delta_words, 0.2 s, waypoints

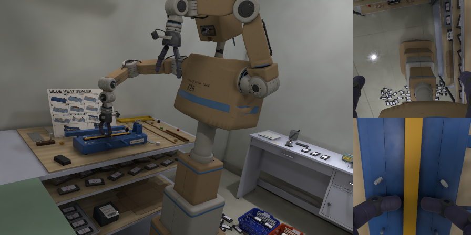R -340 525 1337, 0 100 2, 69 2 -73, 23, tips 0 -22 130, 0 18 131. L -24 76 962, 0 100 0, -60 0 80, 126, tips 0 75 146, 0 -74 147. Base. Camera 600, 4 25 97, 99 -15 0

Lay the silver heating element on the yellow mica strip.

R right 0 tipaway 0 open 4t500499500i500503500 L right 0 tipaway 0
